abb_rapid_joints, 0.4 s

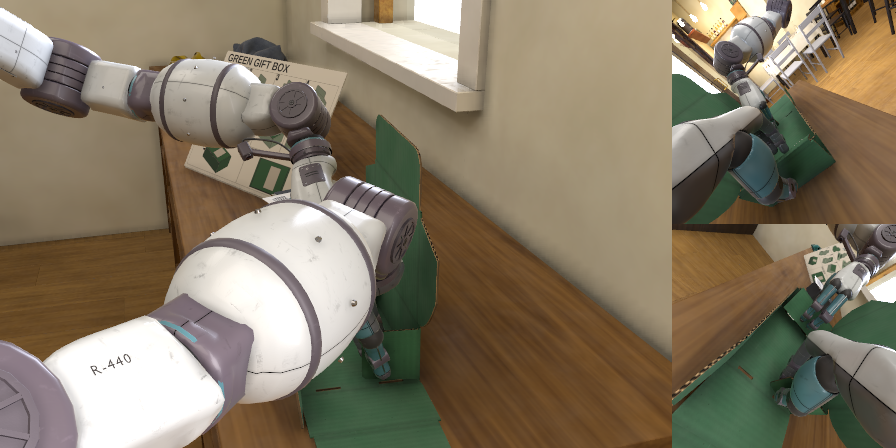R joints 56 40 -54 96 65 -58 -51, 689 -120 30, 28 -11 -96, 9 99 -9, 0, tips 22 46 153, 28 65 155, 7 60 151. L joints 62 39 -58 88 95 -60 -73, 680 85 62, 13 -17 -98, 15 98 -15, 51, tips 21 -25 153, 30 -90 155, 6 -102 154. Torso joints 515. Base. Camera 407 -845 535, 28 88 -38, 95 -30 -1
T_ROB_R: MoveAbsJ [55.7,39.6,-53.7,96.0,65.0,-57.8,-51.5], vmax, fine, tool0;
T_ROB_R: g_MoveTo 0.0;
T_ROB_R: Set_thumb [22.0,46.0,152.7];
T_ROB_R: Set_index [27.9,65.2,154.7];
T_ROB_R: Set_middle [7.1,60.1,150.5];
T_ROB_L: MoveAbsJ [62.5,39.2,-58.2,88.0,95.4,-60.4,-72.6], vmax, fine, tool0;
T_ROB_L: g_MoveTo 50.7;
T_ROB_L: Set_thumb [21.5,-25.0,153.3];
T_ROB_L: Set_index [30.2,-90.4,154.6];
T_ROB_L: Set_middle [6.1,-101.7,154.3];
Set_torso [514.5];
Set_base [0.0,0.0,0.0];

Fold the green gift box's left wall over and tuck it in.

T_ROB_R: MoveAbsJ [55.7,39.4,-53.9,95.5,65.3,-57.8,-52.0], vmax, fine, tool0;
T_ROB_R: g_MoveTo 0.2;
T_ROB_R: Set_thumb [19.1,76.0,139.7];
T_ROB_R: Set_index [28.6,47.9,147.4];
T_ROB_R: Set_middle [7.1,55.1,148.1];
T_ROB_L: MoveAbsJ [62.6,38.9,-58.3,87.4,95.1,-60.6,-72.7], vmax, fine, tool0;
T_ROB_L: g_MoveTo 41.6;
T_ROB_L: Set_thumb [21.6,-29.8,152.5];
T_ROB_L: Set_index [30.1,-85.1,154.4];
T_ROB_L: Set_middle [6.1,-97.9,154.3];
